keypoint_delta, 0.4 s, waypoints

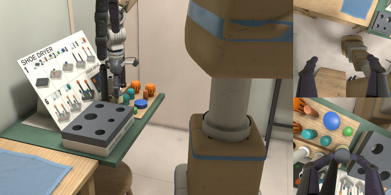R -119 574 1177, 0 100 0, 1 0 -100, 38, tips 0 -27 145, 0 28 146. L -65 164 552, 0 100 0, 6 0 100, 126, tips 0 75 146, 0 -74 147. Base. Camera 666, 0 45 89, 100 1 0

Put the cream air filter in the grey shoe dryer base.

R505433407502499485501499514t500532486i500454476 L500500500 B500500500
